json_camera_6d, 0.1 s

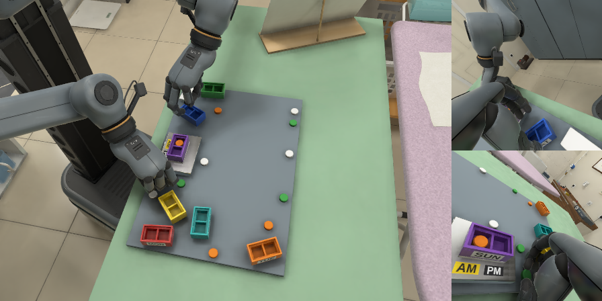R -148 65 749, -4 60 80, 75 55 -38, 5, tips 18 30 107, 25 59 108, 6 44 70, -13 40 62. L -87 -120 801, 3 56 83, 63 -66 41, 49, tips 17 -14 124, 27 -80 125, 6 -80 124, -13 -40 66. Base. Camera 674, -2 -55 -83
{"right": {"position": [-0.148, 0.065, 0.749], "rotation": [0.664, -0.584, 0.467, 0.746, 0.548, -0.377], "gripper": 0.005, "thumb": [0.018, 0.030, 0.107], "index": [0.025, 0.059, 0.108], "middle": [0.006, 0.044, 0.070], "ring": [-0.013, 0.040, 0.062]}, "left": {"position": [-0.087, -0.120, 0.801], "rotation": [-0.777, -0.508, 0.373, 0.629, -0.657, 0.415], "gripper": 0.049, "thumb": [0.017, -0.014, 0.124], "index": [0.027, -0.080, 0.125], "middle": [0.006, -0.080, 0.124], "ring": [-0.013, -0.040, 0.066]}, "base": [0.000, 0.000, 0.000]}

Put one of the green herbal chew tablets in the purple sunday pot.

{"right": {"position": [-0.146, 0.049, 0.730], "rotation": [0.645, -0.612, 0.458, 0.764, 0.539, -0.355], "gripper": 0.002, "thumb": [0.018, 0.032, 0.106], "index": [0.025, 0.057, 0.108], "middle": [0.006, 0.044, 0.068], "ring": [-0.013, 0.041, 0.060]}, "left": {"position": [-0.087, -0.120, 0.801], "rotation": [-0.778, -0.506, 0.372, 0.627, -0.658, 0.416], "gripper": 0.049, "thumb": [0.017, -0.015, 0.124], "index": [0.027, -0.079, 0.124], "middle": [0.006, -0.079, 0.125], "ring": [-0.013, -0.040, 0.067]}, "base": [0.000, 0.000, 0.000]}
